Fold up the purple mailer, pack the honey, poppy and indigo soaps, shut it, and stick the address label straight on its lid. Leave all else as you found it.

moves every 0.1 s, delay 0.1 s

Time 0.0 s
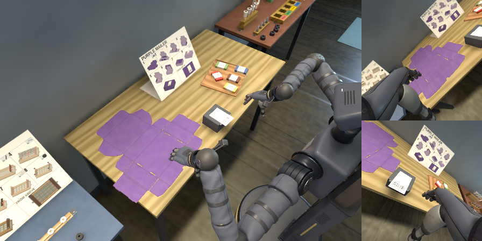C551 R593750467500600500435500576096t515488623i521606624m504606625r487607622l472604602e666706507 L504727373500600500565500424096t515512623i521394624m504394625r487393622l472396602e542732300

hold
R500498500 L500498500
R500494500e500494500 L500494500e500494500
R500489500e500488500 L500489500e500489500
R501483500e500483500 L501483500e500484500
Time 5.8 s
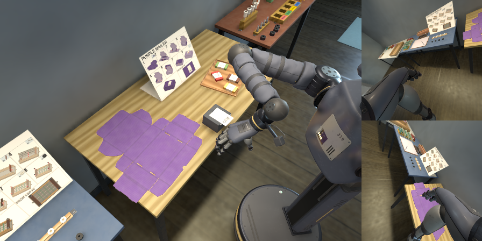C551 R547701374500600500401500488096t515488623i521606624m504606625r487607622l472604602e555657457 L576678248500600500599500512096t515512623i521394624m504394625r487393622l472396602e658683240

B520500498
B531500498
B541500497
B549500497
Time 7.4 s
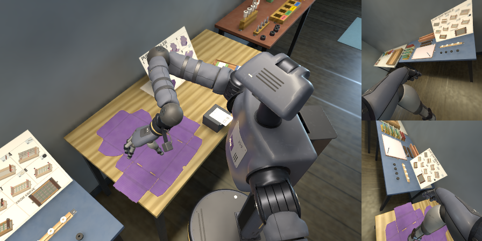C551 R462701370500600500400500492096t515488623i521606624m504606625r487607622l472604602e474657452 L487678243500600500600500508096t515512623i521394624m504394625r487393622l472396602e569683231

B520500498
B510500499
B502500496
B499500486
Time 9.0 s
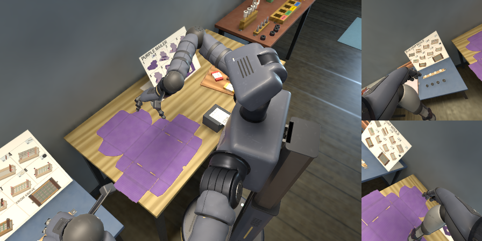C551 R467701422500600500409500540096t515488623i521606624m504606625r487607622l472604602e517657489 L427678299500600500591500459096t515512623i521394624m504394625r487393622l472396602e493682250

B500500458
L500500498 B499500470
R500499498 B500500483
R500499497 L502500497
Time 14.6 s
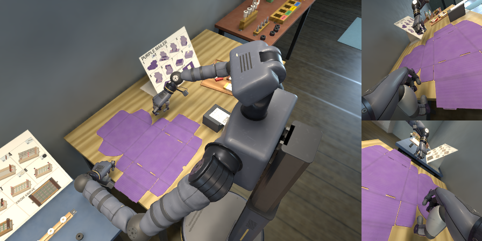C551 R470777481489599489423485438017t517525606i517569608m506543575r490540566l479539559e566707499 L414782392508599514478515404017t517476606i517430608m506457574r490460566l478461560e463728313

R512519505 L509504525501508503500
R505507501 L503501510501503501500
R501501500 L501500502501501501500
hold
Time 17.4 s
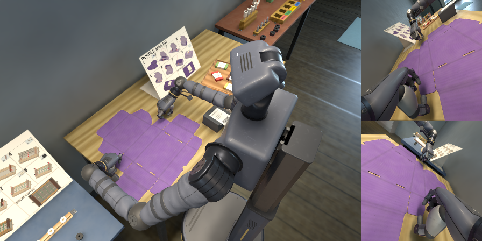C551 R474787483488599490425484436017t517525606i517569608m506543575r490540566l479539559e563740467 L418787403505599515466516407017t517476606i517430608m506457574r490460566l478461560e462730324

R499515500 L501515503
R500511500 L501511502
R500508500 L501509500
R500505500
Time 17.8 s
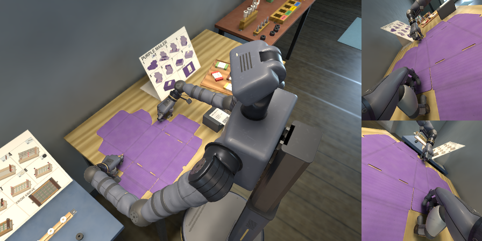C551 R473792483488599490425484436016t517525606i517569608m506543575r490540566l479539559e562740467 L418792404505599515466516407017t517476606i517430608m506457574r490460566l478461560e463731327

L500505500499500499500
hold
Lt500501502
Rt500499502 L500504501
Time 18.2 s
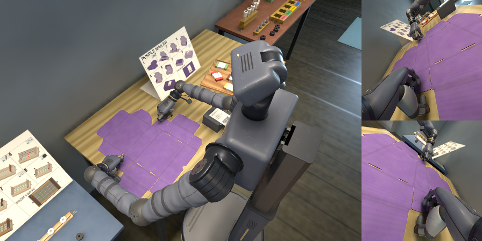C551 R473792484488599490425484436016t517525605i517569608m506543575r490540566l479539559e561740467 L418792404505599514467515407016t517475605i517430608m506457574r490460566l478461560e463731328

R498503496 L502503504
R495501494t501498502 L504502507t500502502
R494501492 L505501508
R494499492 L505499507t501501502
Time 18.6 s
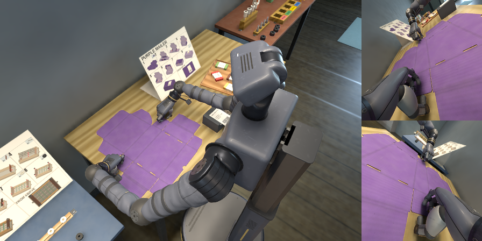C551 R472792482488599490425485436017t517524607i517569608m506543575r490540566l479539559e561740466 L419792405505599514467515407017t516476606i517430608m506457574r490460566l478461560e463731328

R496492493 L505492506
R497484494e500502497 L504484505
R495476492 L506476508
R492473487t501503498 L509473512t501496498
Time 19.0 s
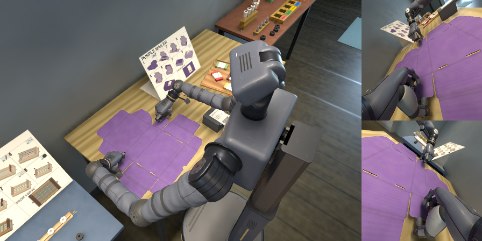C551 R471788480488599490425485436020t517521609i517569608m506543575r490540566l479539559e561741465 L420788407505599514467515407021t516480609i517430608m506457574r490460566l478461560e463731327

R489474482 L512475517t502495497
R486479478t501505497 L515479522t502493496
R484486476t501505498 L518485525t502493497
R482492474t501505499 L519492527t502493498
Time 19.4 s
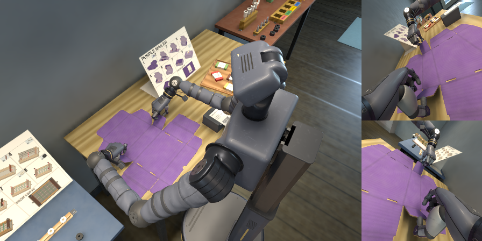C551 R467776474488599491425485436018t516523605i517569608m506543575r490540566l479539559e559740465 L425776413505599514466515407020t516478606i517430608m506457574r490460566l478461560e462730327

R481498473t501503500 L519498527t502495499
R481503474t501502501e491501492 L518503527
R483510476t501499502e493500496 L516510525t501500502
R485516479t500497503e495498500 L514515522t501503503
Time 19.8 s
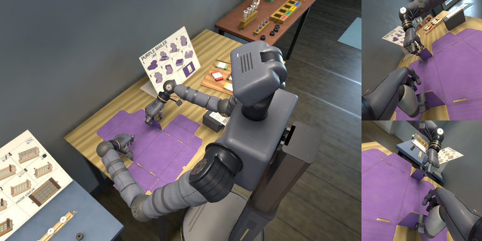C551 R459775463488599490425485436013t518529603i517569608m506543575r490540566l479539559e555741461 L432775424505599514466515407012t518470602i517430608m506457574r490460566l478461560e464732332

R488521482t500497503e497498501 L513521517t500503504
R492524488e497499498 L510525512t500503503
R496528492t500498502e498499500 L506529507t499503502
R497528495t499498502e499499502 L502528504
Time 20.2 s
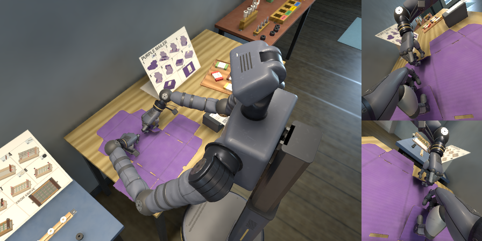C551 R454784456488599490425484436016t518525607i517569608m506543575r490540566l479539559e553740461 L437785431506599514466515407016t518474607i517430608m506457574r490460566l478461560e467734338

R499519500t499498501e500500501 L501518501t499502501
R500504501e501500500 L500503500t499502501
R501487501 L499487498
R502470504 L497470497
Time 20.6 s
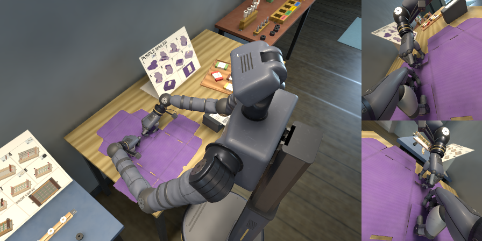C551 R454789456488599490425484436017t517524607i517569608m506543575r490540566l479539559e552740462 L438789431506599514466515407017t517476607i517430608m506457574r490460566l478461560e469735340

R505459508 L494459493
R510459512t500500499 L493459486t500500499
R523468518t500501499 L491468472t500499499
R536479521 L492479459
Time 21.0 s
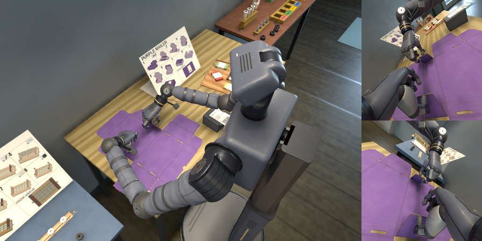C551 R457773460487599490425484436018t517523607i517569608m506543575r490540566l479539559e555738467 L435773427505599514467515407018t517477607i517430608m506457574r490460566l478461560e465733335

R547491513 L504491452
R552499502 L517499450
R555503496 L524503449
R555505494 L525504450
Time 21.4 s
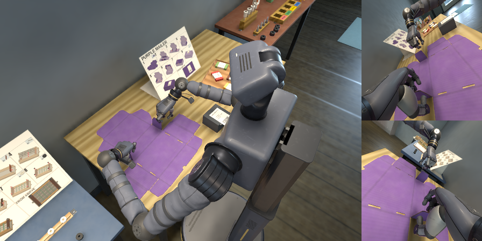C551 R478770464487599490425484436017t517524607i517569608m506543575r490540566l479539559e573739472 L438770406505599514467515407018t517476607i517430608m506457574r490460566l478461560e467733316

R554508492 L525508453
R552513491e554496490 L526513455
R549519488e550495485 L529519458
R546525485e547494483 L531524462
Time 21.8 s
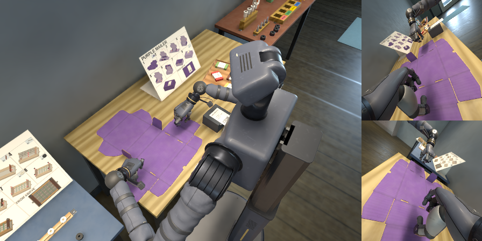C551 R501774460487599490425484436017t517524607i517569608m506543575r490540566l479539559e597738469 L449774386505599514467515407018t517476607i517430608m506457574r490460566l478461560e477731294

R541528483e541493482 L530527468
R535527484e533493483 L527527473
R522518490 L517518483e513493485
R510509496 L508509492e504496493
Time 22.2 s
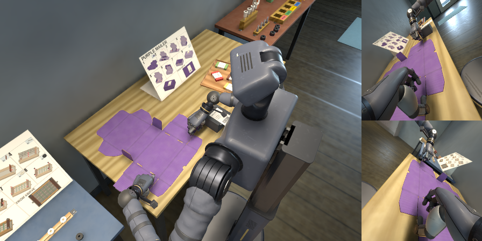C551 R518785453488599490425484436017t517524607i517569608m506543575r490540566l479539559e615735462 L462785372506599514467515407018t517476607i517430608m506457574r490460566l478461560e488727280

R502503499
hold
hold
L501500500
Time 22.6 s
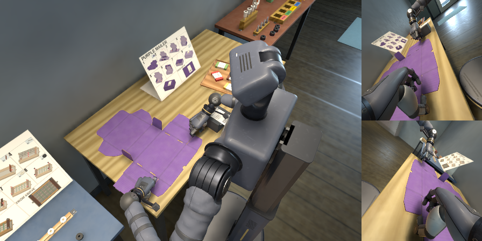C551 R519786453488599490425484436017t517524607i517569608m506543575r490540566l479539559e618734460 L462786371506599514467515407018t517476607i517430608m506457574r490460566l478461560e489726278

hold
hold
R500506499 L501506501
R500511497 L502511502
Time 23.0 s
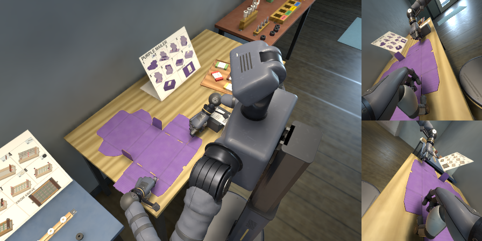C551 R519787453488599490425484436017t517524607i517569608m506543575r490540566l479539559e617734460 L462786371506599514467515407018t517476607i517430608m506457574r490460566l478461560e489726278

R500513497 L503513502
R499513497 L503512502
R497508496 L504508504
R496502494 L504503506
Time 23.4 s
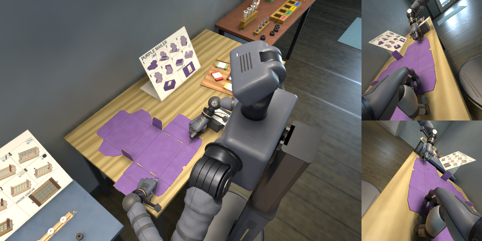C551 R519792451488599490425484436017t517524606i517569608m506543575r490540566l479539559e617736459 L464792372506599514467515407018t517476607i517430608m506457574r490460566l478461560e491728280

R495500493 L505500506
R495499493 L505499506
R497492495 L503492505
R497484495 L503483505t501498499
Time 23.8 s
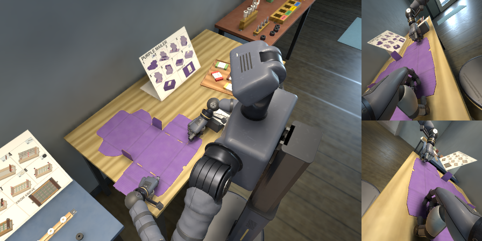C551 R517792449488599490425485436019t516522607i517569608m506543575r490540566l479539559e615737458 L465792374505599514466515407019t516478607i517430608m506457574r490460566l478461560e491730281

R495477492t501503499 L505476508
R493474487t502504498 L509474512t501496498
R489475482t502505497 L513475517t501495497
R486479478t503506497e488509493 L515479521t502494497
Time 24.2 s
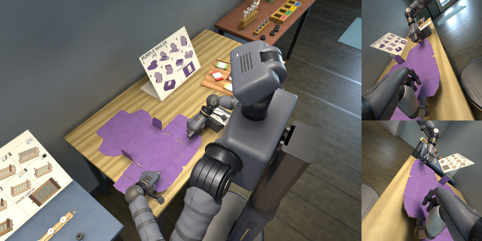C551 R515782446488599491425485436020t515521608i517569608m506543575r490540566l479539559e615736460 L467781377505599514466515407020t516479607i517430608m506457574r490460566l478461560e489728280

R484485475t503506498 L517485524501500499500
R482491474t503505500 L517491526t502495499
R482497473 L518497526t501497501
R482502473t502501503 L518502526
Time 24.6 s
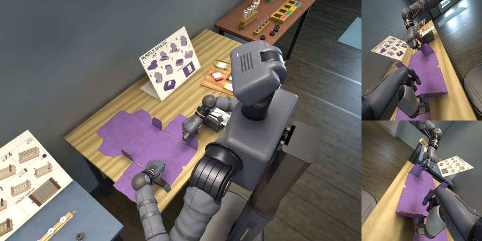C551 R508774437488599490425484436013t517528603i517569608m506543575r490540566l479539559e609740457 L474774387505599514466515407014t518472602i517430608m506457574r490460566l478461560e488730284

R484509476t501498504 L517508524t500502503
R486516479t501496504 L515515521t500504504
R488521483t500496503 L512521517t500504504
R491525487e494507484 L509525512t500503503
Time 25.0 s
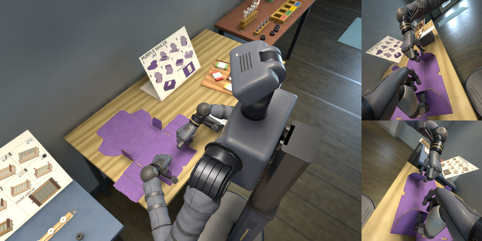C551 R501779427488599490425484436014t518527606i517569608m506543575r490540566l479539559e602745452 L481779397506599514466515407015t518474605i517430608m506457574r490460566l478461560e490737292

R495528492t499497501 L505528507t500503502
R498528496 L502528504e510507507
R500518499t499498500 L501518502
R500504500 L500504500
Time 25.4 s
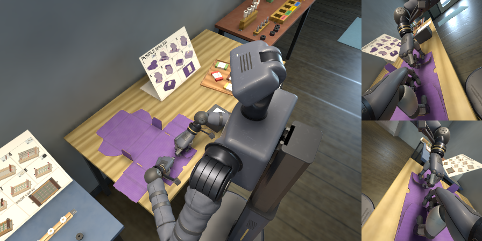C551 R499790424488599490425484436017t518524606i517569608m506543575r490540566l479539559e600747447 L483790400506599515466516407018t518476607i517430608m506457574r490460566l478461560e494741297

R501486502 L500486498t499500501
R502468504t500499501 L498468497
R506458509 L493458492
R511460516e505494515 L488459485
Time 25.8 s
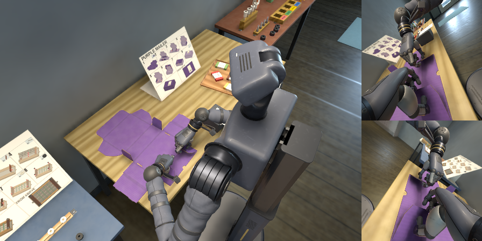C551 R500781425488599490425484436018t517523607i517569608m506543575r490540566l479539559e600747448 L482781399506599515466516407018t517476608i517430608m506457574r490460566l478461560e493740295

R515470531t500501500e510489521 L477470475t500499499
R516482544t500501499e515484527 L464483469
R511494553e512483528 L454495470
R506504556e506485525 L449503475
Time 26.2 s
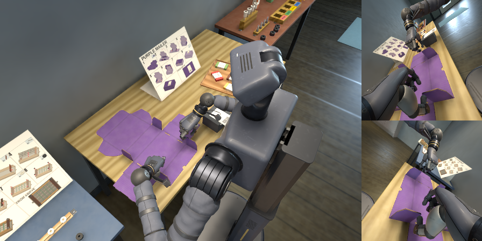C551 R507770440488599490425484436017t517524607i517569608m506543575r490540566l479539559e605742458 L470770388505599515466516407017t517476607i517430608m506457574r490460566l478461560e486732287

R503509557e501488522 L448508477
R502511557e497490519 L448511478
R502515555 L450516479
R502521553 L452521480
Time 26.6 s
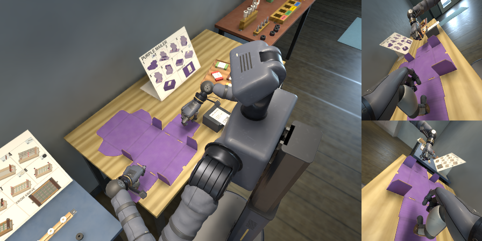C551 R508774465488599490425484436017t517524606i517569608m506543575r490540566l479539559e606736467 L448774378506599515466516407017t517476607i517430608m506457574r490460566l478461560e480726285

R501527547 L457527482
R500529539 L463529486
R500520524 L477521491
R501510511 L490510496
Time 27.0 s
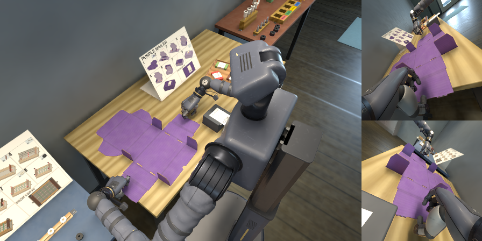C551 R508785483488599489425484436017t517524606i517569608m506543575r490540566l479539559e601735472 L430785371506599515467516407017t517476607i517430608m506457574r490460566l478461560e475728291

R501503503 L497503498
hold
hold
hold
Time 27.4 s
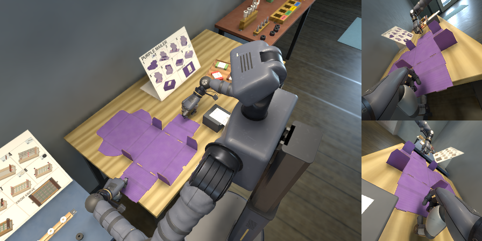C551 R509786485488599490425484436017t517524606i517569608m506543575r490540566l479539559e599735473 L429786370506599515466516407017t517476607i517430608m506457574r490460566l478461560e474728293

R499506498 L501506501
R498511497 L502512503
R497513496 L502515504
R496512497 L501513504
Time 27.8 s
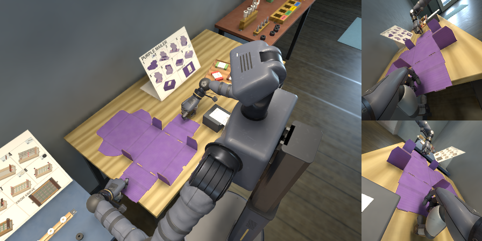C551 R508790484488599490425484436017t517524606i517569608m506543575r490540566l479539559e599736472 L429790371506599515466516407017t517476607i517430608m506457574r490460566l478461560e474729294

R496507496 L502508504
R496502495 L504503505
R496500494 L505500505
R497498494500500501500 L505498505
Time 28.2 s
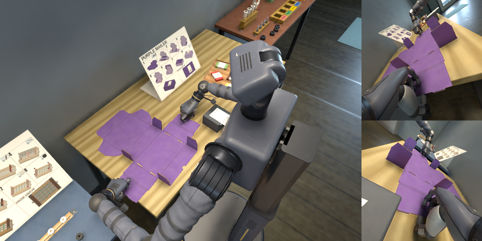C551 R506792482488599490425484436017t517524606i517569608m506543575r490540566l479539559e597737471 L430793373506599515466516407017t517476607i517430608m506457574r490460566l478461560e475731297

R499491494500498505500 L505490503504503502500
R500482493499495511500t500501500 L506481502510506503500
R500478492497493515500 L507477503515506502500
R498478491494493517500t501503499 L508478505518506501500t501497498
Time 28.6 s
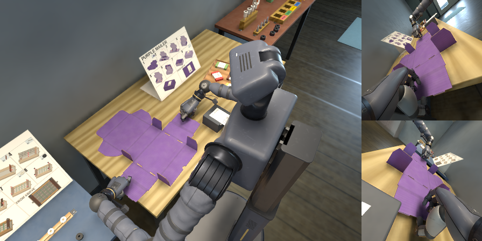C551 R506787480478597489430476433019t516522608i517569608m506543575r490540566l479539559e599737470 L432787374504597523461523411019t516478608i517430608m506457574r490460566l478461560e476731294

R496480489492494518500t501503498 L508480508520506499500
R494482488491495518500t502504498 L509482511520506498500t502496498
R492485485491495517500 L511484513520505498500
R491488483491496515500t502504500 L512487514518505498500t501496500
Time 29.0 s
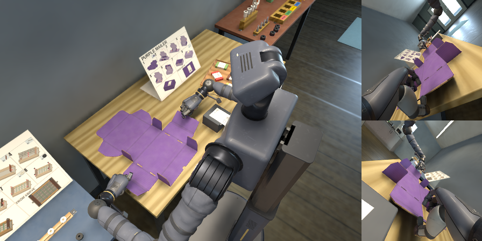C551 R503778476456586476445453431017t517524606i517569608m506543575r490540566l479539559e601739466 L435778378507587549454547424018t517476606i517430608m506457574r490460566l478461560e480732294

R490490485495498510500t500500501 L511490515511503498500t500499500
R490493485 L510493516504501499500t499501501
R493496490t499498500 L508496511
R497499495 L504498505
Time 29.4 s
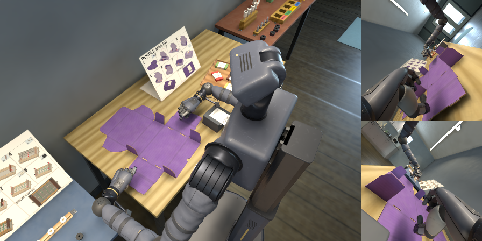C551 R499774469447579470453443433016t517525607i517569608m506543575r490540566l479539559e599742462 L440774385511579560453557433016t517474606i517430608m506457574r490460566l478461560e483736297

Lt500501500
hold
hold
R506498515501500493500 L499499497493498499500
R512497530503500487500 L497497495486496498500
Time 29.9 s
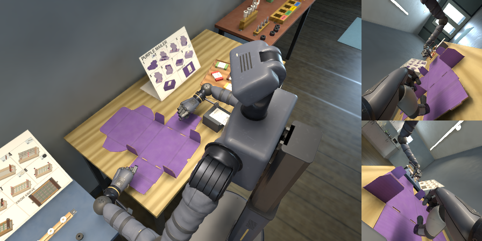C551 R498774468447579470453443433017t517524606i517569608m506543575r490540566l479539559e598742461 L440774385511579560453557433017t517475606i517430608m506457574r490460566l478461560e483736297

R514497537504501484500 L496496495483495497500
R514499536503501484500 L496498495483495497500
R514501535504501484500 L495503494483495498500
R513505532505502485500 L495509493483495499500
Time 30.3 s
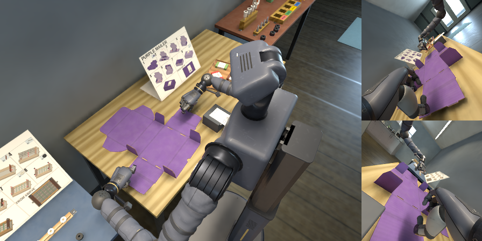C551 R505773483465590474442457431017t517524606i517569608m506543575r490540566l479539559e598736472 L439773383511591541460542418017t517475606i517430608m506457574r490460566l478461560e479732293

R510515525506503487500 L495514494486495500500
R507526516506504489500 L496519495489495502500
R504531510507505491500 L496522495491495503500
R503531507507505493500 L496522495493495503500
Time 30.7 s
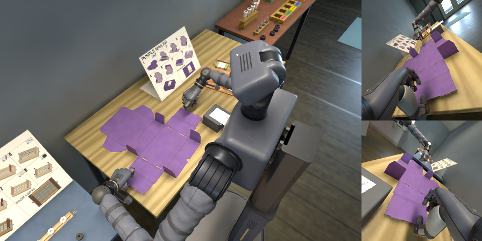C551 R510780494483597482432475431017t517524606i517569608m506543575r490540566l479539559e596732478 L437779379508597521467523409017t517475606i517430608m506457574r490460566l478461560e476729293

R501523503505503496500 L498517498496497502500
R500514500 L500511500
R499509499 L501508501
R499507499 L501507501
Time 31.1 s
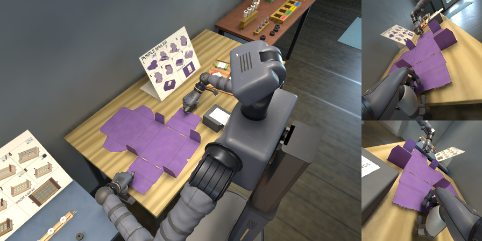C551 R511790496489599489428485433017t517524606i517569608m506543575r490540566l479539559e595733477 L436787378505599515470515406017t517476606i517430608m506457574r490460566l478461560e477730294

R500504499 L501505501
hold
L500500500
R500501500
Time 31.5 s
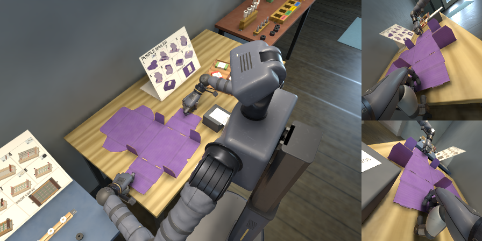C551 R510792496489599490428485433017t517524606i517569608m506543575r490540566l479539559e594733477 L436789378505599515470516406017t517475606i517430608m506457574r490460566l478461560e477731294

hold
R499501499 L502502503
R498502497t501500501 L504504506
R496502495 L505503507
R496502493i499501500 L504500507
R495502492 L504500507
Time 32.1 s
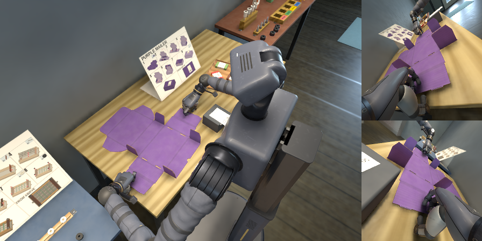C551 R510792495489599490428485433017t517524606i517569608m506543575r490540566l479539559e594734476 L437790380505599515470516406017t517476606i517430608m506457574r490460566l478461560e478732295

R496502493 L503500506
R497502495 L502500504
R499501496499500501500i500499500 L502499502
R500493496499498505500 L503496501504502501500
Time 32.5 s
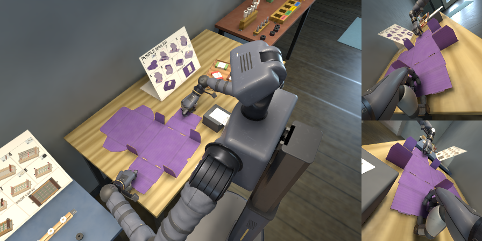C551 R508792493489599490427485433018t517524606i517570608m506543575r490540566l479539559e594734476 L439790382505599515470515406018t517476606i517430608m506457574r490460566l478461560e478733296

R501485495499495509500 L504492500508505503500
R501479493497494513500t501502500 L506486502513506503500
R499477492494494517500 L507480504518506502500
R497479490491494519500 L508479507520506500500t501498500
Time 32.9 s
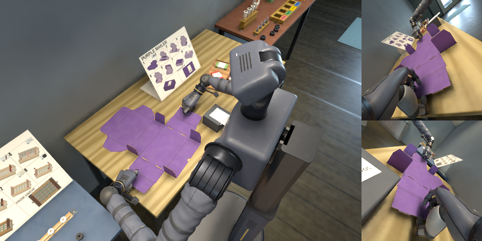C551 R508787491478597487434476429019t517523607i517569608m506543575r490540566l479539559e597734475 L440787383503597525464524410018t517477607i517430608m506457574r490460566l478461560e480733294

R495481489490494518500t501503499 L508481509521506499500
R493483486490494518500t501504499 L509484511520505499500
R491486484490495516500t501504499 L510486513519504499500
R489490481493497510500t501504499 L512491516512503499500
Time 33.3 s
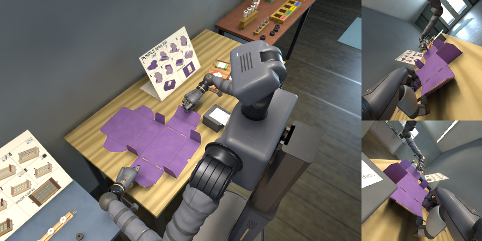C551 R506778487455585473450451429019t517523607i517569608m506543575r490540566l479539559e597737472 L443777387506585552457549424018t517476606i517430608m506457574r490460566l478461560e485736294

R489494481 L512495518
R492497487 L508496513t500498500
R496498494t500502500 L505498506
hold
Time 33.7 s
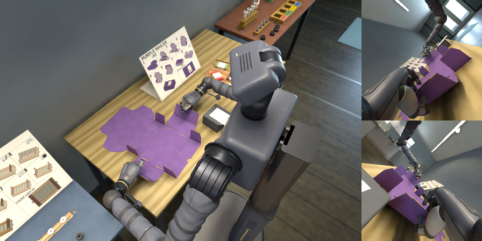C551 R502774480449579467456443431016t517525606i517569608m506543575r490540566l479539559e595739468 L447774393508579560456557431018t517476606i517430608m506457574r490460566l478461560e487739297

hold
Rt500501501
Lt501498500
R499500499501500500500i501496500 L500501501t500499500i500504500
R498504498505500498500t500499500i501495500 L500505502496500502500t501500500i500505500
